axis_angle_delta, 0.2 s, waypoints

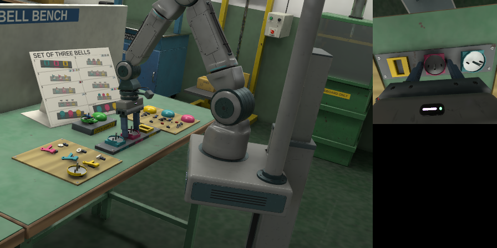R 384 -156 26, -16 8 -98, 42 91 1, 63. Base. Camera 225 1330 595, -2 -95 -32, -99 -3 15

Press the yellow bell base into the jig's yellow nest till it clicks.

position: 0.0 0.0 1.7
base: 0.0 0.0 0.0
